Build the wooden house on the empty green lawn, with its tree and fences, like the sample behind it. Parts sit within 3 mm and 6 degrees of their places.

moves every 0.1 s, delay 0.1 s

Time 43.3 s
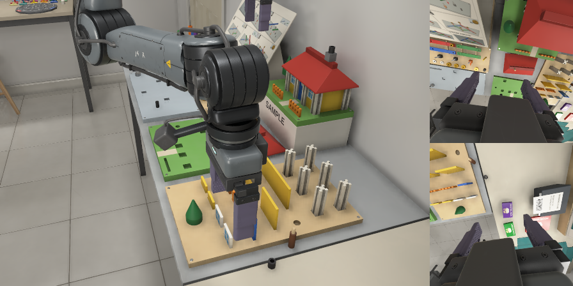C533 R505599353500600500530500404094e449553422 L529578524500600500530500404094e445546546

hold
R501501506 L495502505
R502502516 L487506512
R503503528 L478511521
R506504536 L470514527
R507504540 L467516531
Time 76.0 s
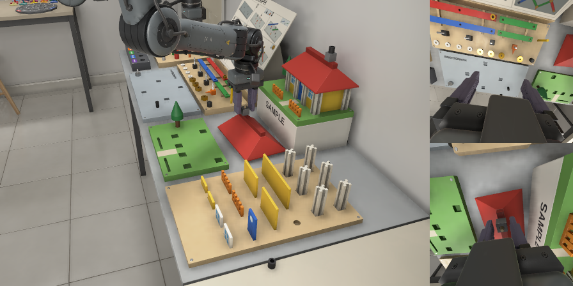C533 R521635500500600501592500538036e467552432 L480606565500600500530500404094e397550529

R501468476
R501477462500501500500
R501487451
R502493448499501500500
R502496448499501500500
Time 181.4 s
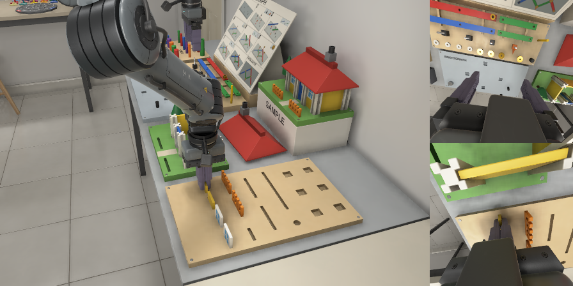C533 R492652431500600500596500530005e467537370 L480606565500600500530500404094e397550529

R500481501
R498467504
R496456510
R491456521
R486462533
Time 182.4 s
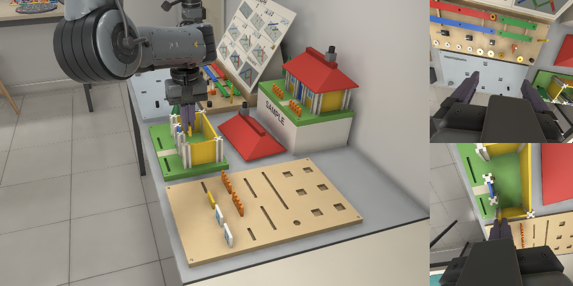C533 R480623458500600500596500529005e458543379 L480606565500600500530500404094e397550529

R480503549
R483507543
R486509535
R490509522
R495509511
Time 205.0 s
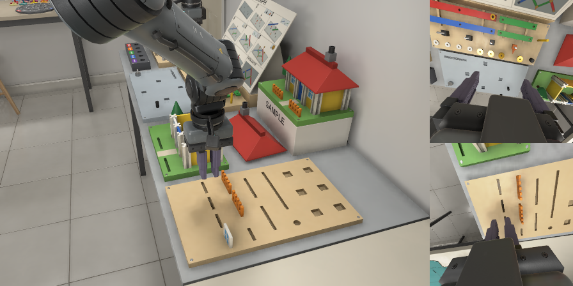C533 R496630411500600500596500530017e472518352 L480606565500600500530500404094e397550529

R517517454
R514517459
R512517465
R508515476
R505512487
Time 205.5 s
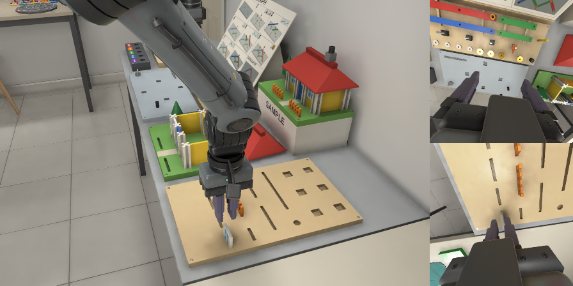C533 R504639389500600500596500530017e473512349 L480606565500600500530500404094e397550529

R502509495
R500507499
R500504500
R500502500
hold
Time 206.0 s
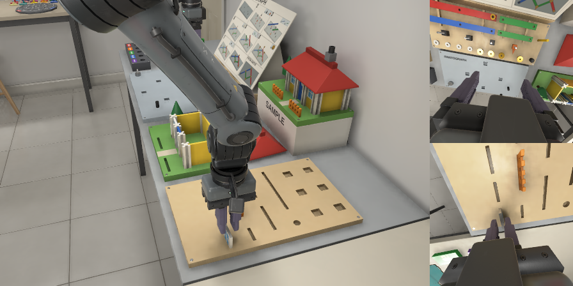C533 R505643387500600500596500530017e473514350 L480606565500600500530500404094e397550529

hold
R500500500
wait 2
R500511501
R500520501
R500517502500501500500
R500508500
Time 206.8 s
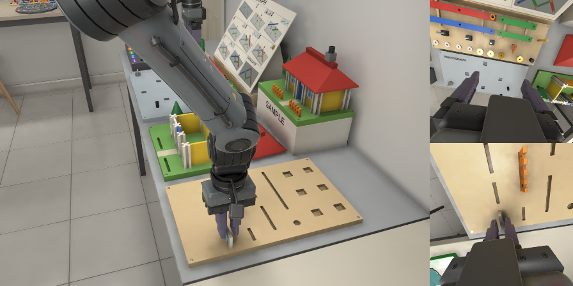C533 R505647387500600500596500530017e473518352 L480606565500600500530500404094e397550529

hold
hold
R500500500500500500483
hold
hold
hold
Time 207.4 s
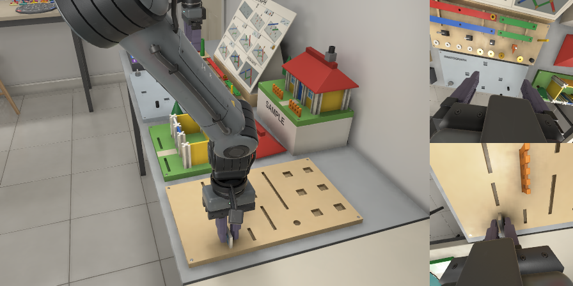C533 R505649387500600500596500529017e472519354 L480606565500600500530500404094e397550529

hold
hold
R500499500
R500492500
R499483503
R494475516
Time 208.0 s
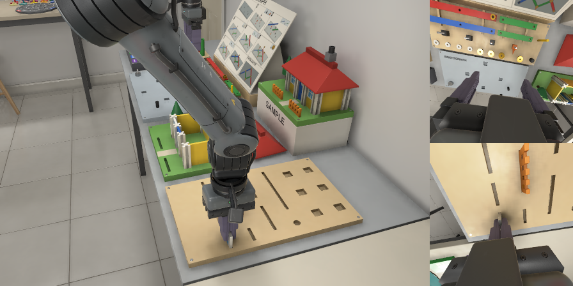C533 R505648387500600500596500529005e473518353 L480606565500600500530500404094e397550529

R488472530
R484474541
R482478546
R482482549
R482484549
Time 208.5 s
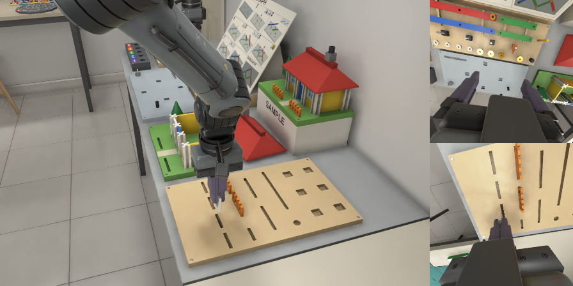C533 R498634404500600500596500529005e472515350 L480606565500600500530500404094e397550529

R481485549
R481486549
R481488550500499500500
R481490550
R480491550
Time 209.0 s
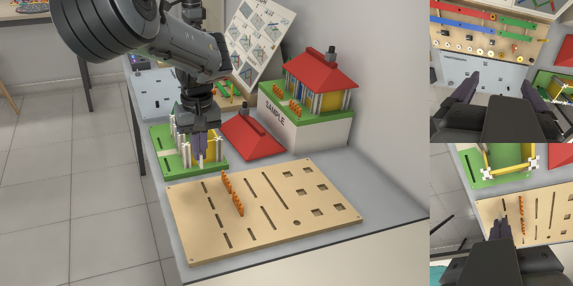C533 R488626431500600500596500529005e468527360 L480606565500600500530500404094e397550529

R481493549
R483498543
R486503534
R492506522
R496507511
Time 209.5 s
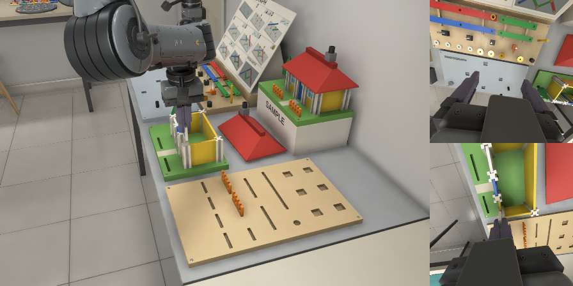C533 R478624455500600500596500530005e463542377 L480606565500600500530500404094e397550529

R498507503
R500505500
R501503499
R500502500
hold
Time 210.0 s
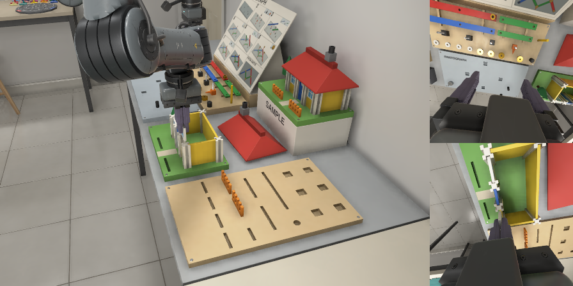C533 R478627458500600500596500530005e465543379 L480606565500600500530500404094e397550529

hold
hold
R499501500500501500504
R499503500
R500505500500501500500
R500507500
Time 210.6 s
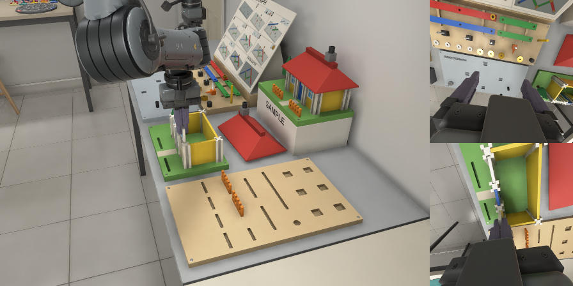C533 R477628458500600500596500529005e466543379 L480606565500600500530500404094e397550529

R500512500
R500516500
R500517500
R500517500
R500513500
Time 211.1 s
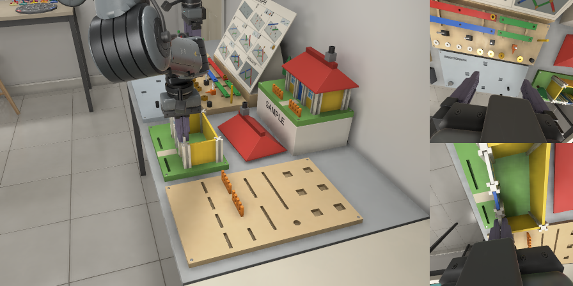C533 R477635458500600499596500528005e470542380 L480606565500600500530500404094e397550529

R500507500
R500503500
hold
hold
R500500500500500500512
hold
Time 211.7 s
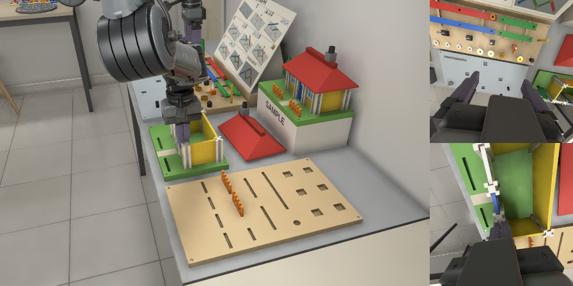C533 R477639458500600500596500528005e471543381 L480606565500600500530500404094e397550529

hold
hold
hold
hold
R500496500
R500489500
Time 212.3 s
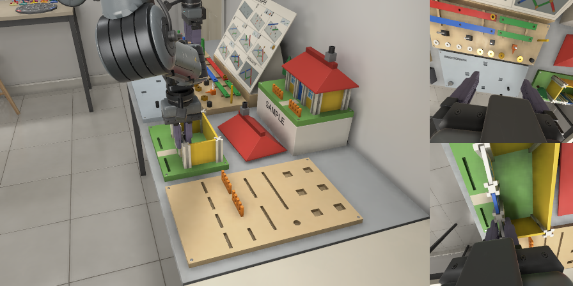C533 R477639458500600500596500528017e471543381 L480606565500600500530500404094e397550529

R501478498
R505465495
R516467485
R528482474
R535498466500499500500
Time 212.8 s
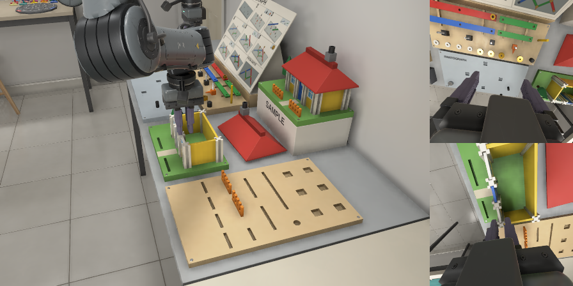C533 R480626455500600500596500528017e465542377 L480606565500600500530500404094e397550529

R536511465
R535520468
R532525471
R527527475
R520526480500499500500
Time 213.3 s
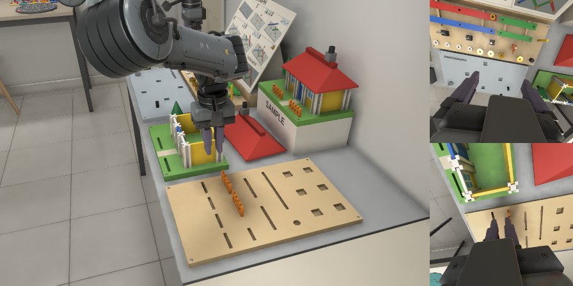C533 R497630439500600500596500529017e471535369 L480606565500600500530500404094e397550529

R513521488
R507515494
R502510498
R500507500
R500504500
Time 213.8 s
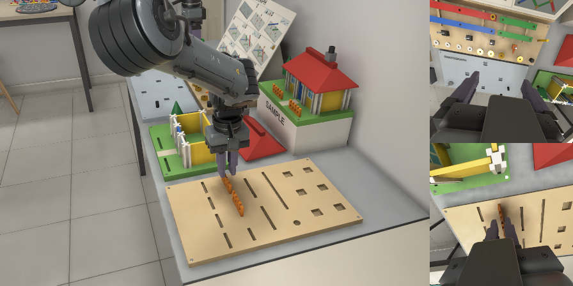C533 R506642431500600500595500530017e474535370 L480606565500600500530500404094e397550529

R500502500
hold
hold
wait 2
R500510500
R499519500
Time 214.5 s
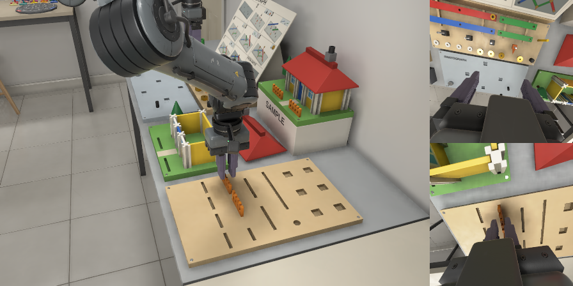C533 R506644432500600500595500530017e474536370 L480606565500600500530500404094e397550529

R499515501500501500500
R500507500
hold
hold
R500500500500500500483
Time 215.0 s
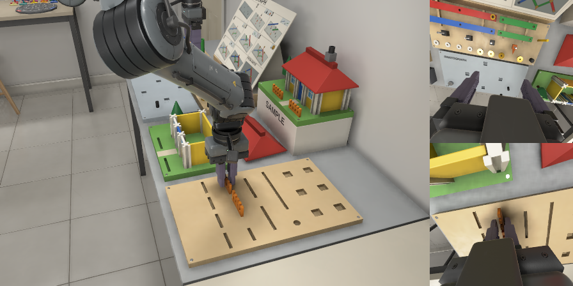C533 R505650432500600500596500529017e474537373 L480606565500600500530500404094e397550529

R500500500
hold
hold
hold
hold
R500499500
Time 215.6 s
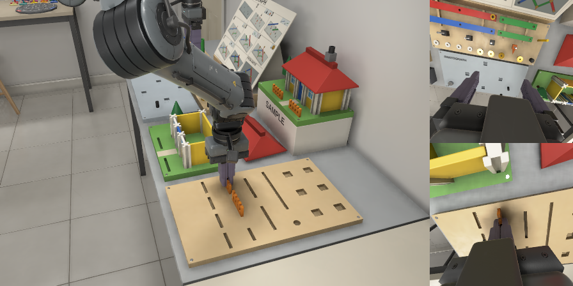C533 R505650432500600500596500529005e474537373 L480606565500600500530500404094e397550529

R500492500
R499482500
R496469504
R490459510
R481459519
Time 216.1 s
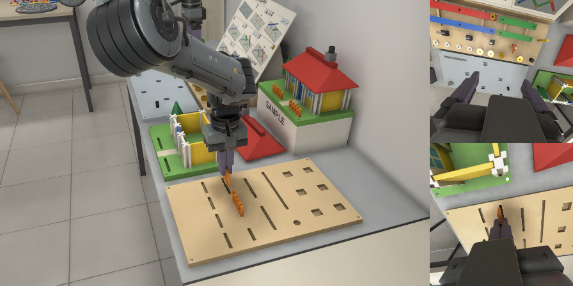C533 R504639433500600500596500529005e474535370 L480606565500600500530500404094e397550529

R474464526
R468472532
R465479536
R463486538
R463492538
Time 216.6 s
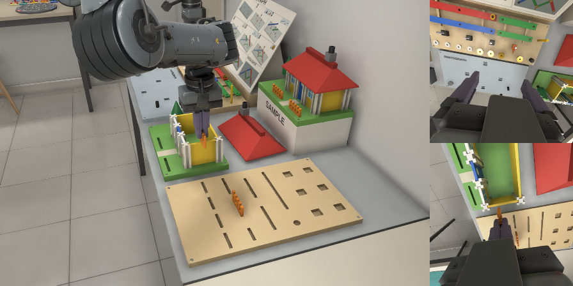C533 R488623449500600500596500529005e467539373 L480606565500600500530500404094e397550529

R462498538
R462503538
R463510538
R465516536
R469525532
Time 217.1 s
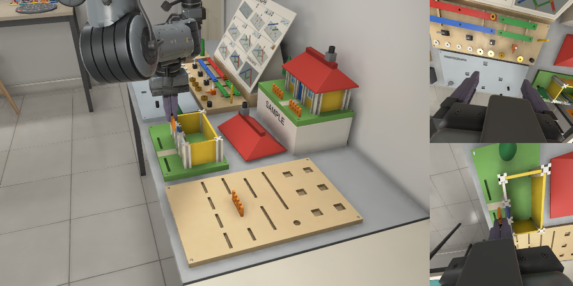C533 R467625470500600500596500529005e464547386 L480606565500600500530500404094e397550529

R473532526
R482535517
R491533509
R497524503
R499515501
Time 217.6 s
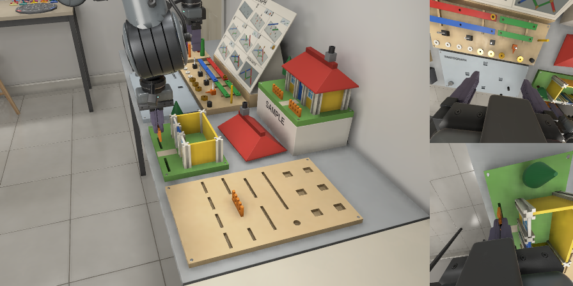C533 R457642480500600500596500529005e475550401 L480606565500600500530500404094e397550529

R500508500
R501505500
R500503500500499500500
hold
hold
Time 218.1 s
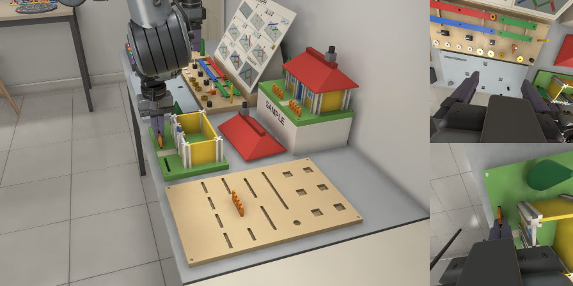C533 R457645480500600500595500530005e476550403 L480606565500600500530500404094e397550529

hold
R500501500
hold
R500500500
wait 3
R500501499
R501502499
R501503500
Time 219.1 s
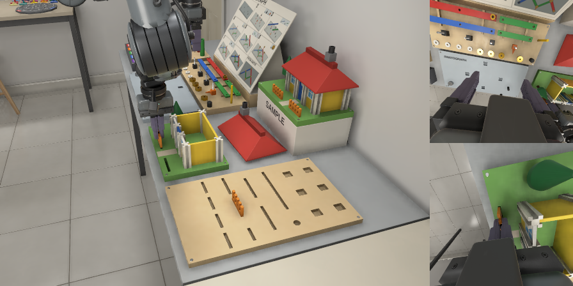C533 R457646480500600500595500530005e476550403 L480606565500600500530500404094e397550529

R500504500
R500505500
R500506500
R500506500
R500505500
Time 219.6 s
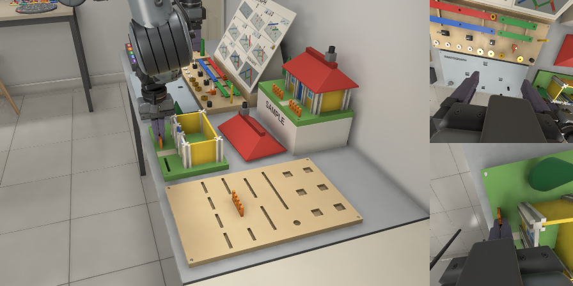C533 R457648480500600500595500530005e476550404 L480606565500600500530500404094e397550529

hold
hold
R500500500
hold
R500500500499500500512
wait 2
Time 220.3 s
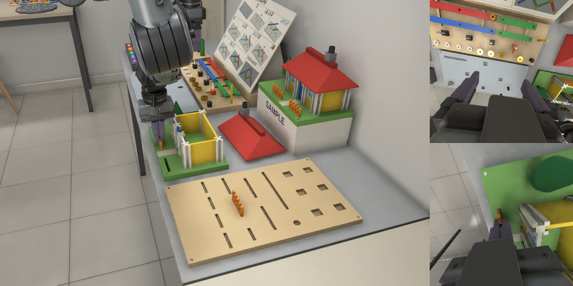C533 R457649480500600499595500530005e476550405 L480606565500600500530500404094e397550529

hold
hold
hold
R500499500
R500492500
R501482499
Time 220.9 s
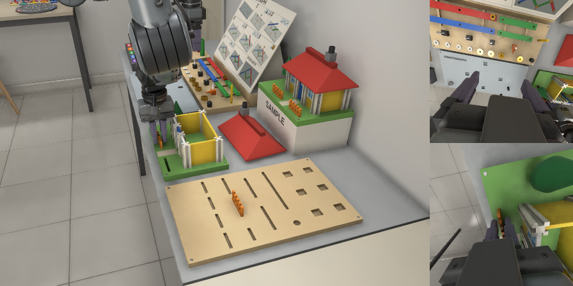C533 R457649480500600499595500530017e476550405 L480606565500600500530500404094e397550529

R504469494
R508459489e492495474
R516459479e488493468
R524465471500500500500
R529474464
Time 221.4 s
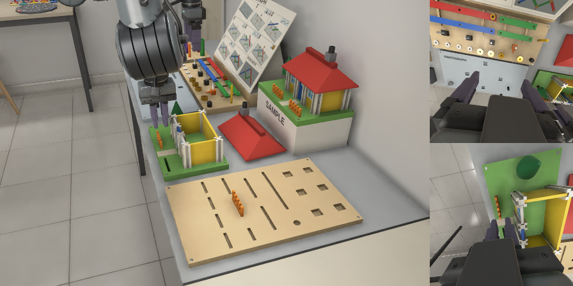C533 R461632475500600500595500530017e472548394 L480606565500600500530500404094e397550529

R531482460
R533490459
R534496458
R534500458e516478470
R533503458e520475470
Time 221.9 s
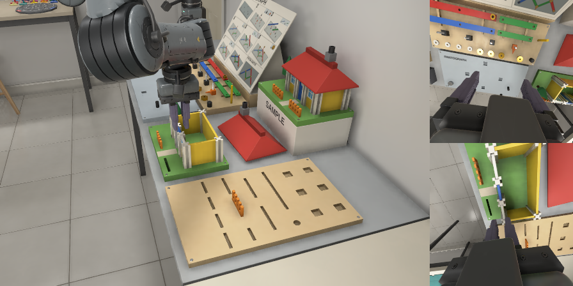C533 R478623454500600500595500530017e468541376 L480606565500600500530500404094e397550529

R534507458e517475472
R533510459
R533512460
R532515460
R530519461
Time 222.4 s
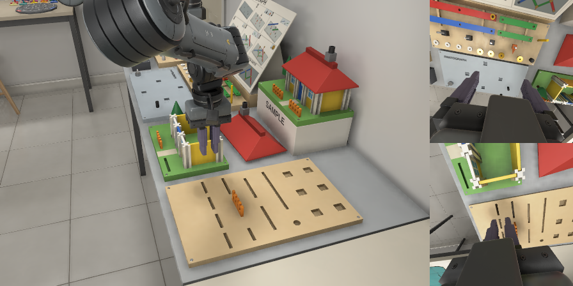C533 R497627431500600499595500530017e476528362 L480606565500600500530500404094e397550529

R528522464
R523523471
R517522478
R510518488
R504513495
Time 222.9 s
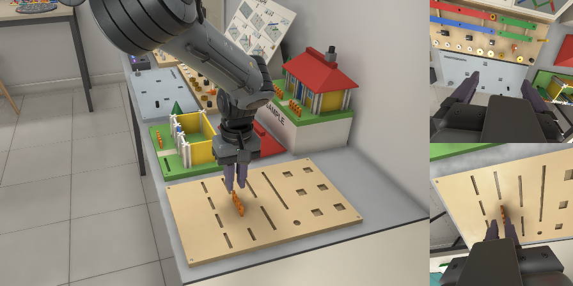C533 R511639413500600499595501530017e479524360 L480606565500600500530500404094e397550529

R501508498
R500505500
R500503500
R500502501
hold
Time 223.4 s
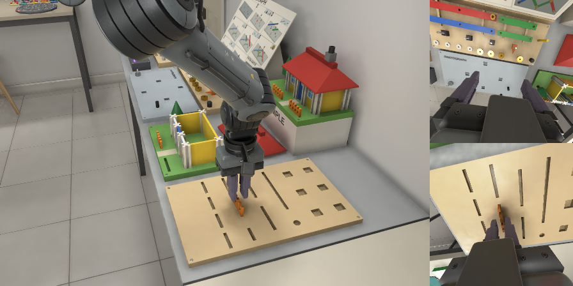C533 R512643412500600499595500530017e479526361 L480606565500600500530500404094e397550529

hold
hold
R499510499501500500500
R499518499
R500515500
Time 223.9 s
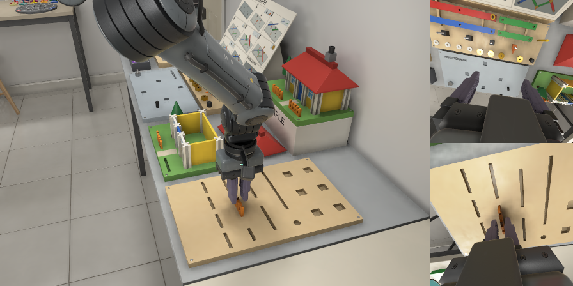C533 R511647412500600500595500530017e479527362 L480606565500600500530500404094e397550529

R501507501
hold
hold
R500500500500500500483
hold
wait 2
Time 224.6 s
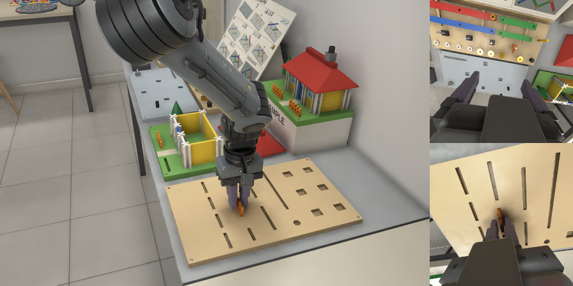C533 R512650412500600500595500530017e479529364 L480606565500600500530500404094e397550529

hold
hold
R500499500
R500492500
R498483502
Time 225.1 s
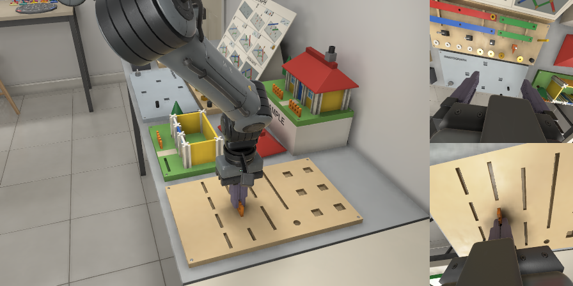C533 R512649412500600500595500530005e479529364 L480606565500600500530500404094e397550529

R488474510
R477469520
R469470527
R466472531
R464476532
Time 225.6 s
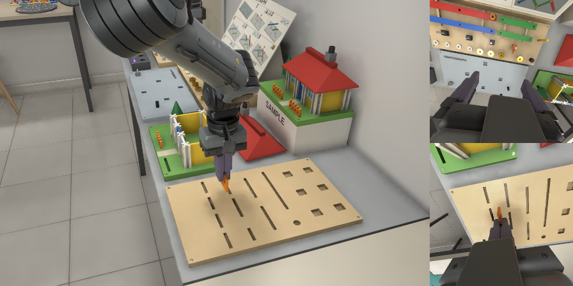C533 R501634421500600500595500530005e477524359 L480606565500600500530500404094e397550529

R463479533
R462483535
R461488535
R461496536
R462505535
